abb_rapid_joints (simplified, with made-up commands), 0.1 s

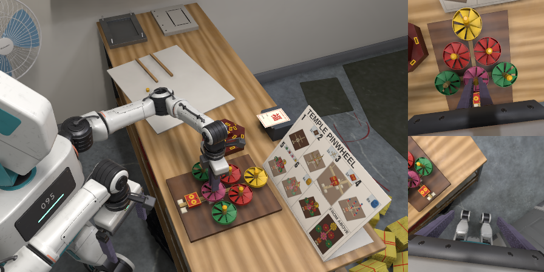R joints 121 7 -87 86 -59 98 -98, 372 32 236, 0 0 -100, 0 -100 0, 128. L joints 79 64 -65 96 87 -106 77, 460 384 82, 0 0 -100, 73 -68 0, 15. Torso joints 256. Base. Camera 782 -337 1160, -31 62 -73, 90 44 0
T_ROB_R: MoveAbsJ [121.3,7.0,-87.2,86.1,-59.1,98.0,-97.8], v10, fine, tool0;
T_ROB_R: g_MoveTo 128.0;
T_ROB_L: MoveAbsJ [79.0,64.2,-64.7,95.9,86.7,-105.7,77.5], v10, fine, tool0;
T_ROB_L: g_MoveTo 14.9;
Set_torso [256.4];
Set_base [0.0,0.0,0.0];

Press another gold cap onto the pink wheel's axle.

T_ROB_R: MoveAbsJ [121.3,7.0,-87.2,86.3,-59.1,97.9,-97.8], v10, fine, tool0;
T_ROB_L: MoveAbsJ [79.0,64.3,-64.7,96.0,86.9,-105.7,77.5], v10, fine, tool0;
T_ROB_L: g_MoveTo 0.0;
